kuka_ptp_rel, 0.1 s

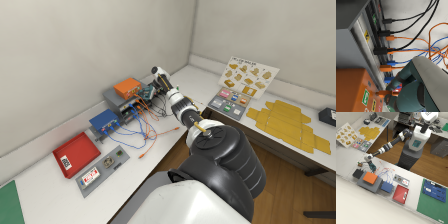R joints 43 37 54 75 -90 123, 602 -402 237, 66 74 -8, -22 9 -97, 0, tips 13 35 124, 17 53 126, 6 45 63, -10 43 56, -22 42 51. Torso joints 448. Base. Head -50 48. Camera 42 -67 748, 43 -51 -75, -77 -64 0

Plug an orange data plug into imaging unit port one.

PTP_REL {A1 -0.29, A2 -0.04, A3 0.77, A4 -0.07, A5 0.40, A6 1.48}
SET_thumb({thumb_x -0.2, thumb_y 1.3, thumb_z -0.1})
SET_index({index_x -0.1, index_y -1.0, index_z 0.0})
